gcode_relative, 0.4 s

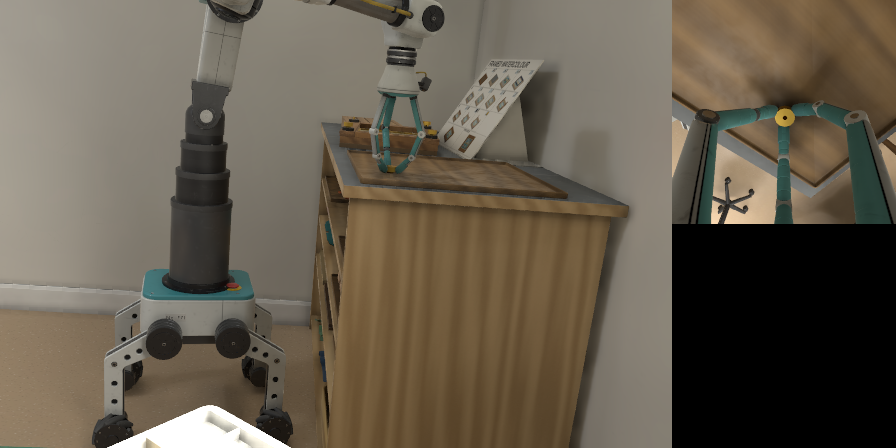R 359 -486 819, 0 0 -100, -1 -100 0, 19, tips 0 -15 199, 15 9 200, -13 7 199. Base. Camera -66 -1784 1016, 23 94 -23, 97 -22 8

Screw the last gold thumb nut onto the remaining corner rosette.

G91 G1 X0.0 Y1.4 Z43.7 A0.0 B0.0 C0.2 S3.7
M100 (thumb) 0.0 1.0 -0.3
M100 (index) -1.8 -1.2 -1.4
M100 (middle) 1.7 -0.7 -0.4
